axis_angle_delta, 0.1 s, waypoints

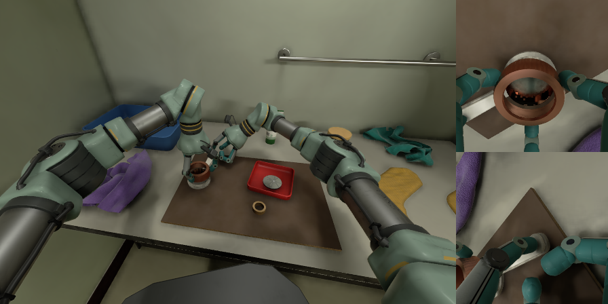R 681 -76 864, 11 75 -65, -8 -65 -76, 10, tips 0 -2 148, 16 10 108, -17 10 108. L 565 -7 892, 0 0 -100, -88 48 0, 69, tips 0 40 146, 38 -23 146, -37 -22 146. Base. Camera 109 -19 1298, 79 -16 -60, -20 -98 0

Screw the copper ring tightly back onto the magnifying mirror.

right position: 0.0 0.1 -1.1; rotation: -0.72 0.69 0.05 1.4; gripper: 1.3; thumb: 0.0 0.7 -0.3; index: 0.0 0.0 0.0; middle: 0.0 0.0 0.0
left position: 0.2 0.1 -0.7; rotation: -0.30 -0.04 -0.95 0.1; gripper: 5.5; thumb: -0.1 -3.1 -1.1; index: -4.5 2.2 -2.2; middle: 4.5 2.3 -2.5
base: 0.1 0.0 0.0
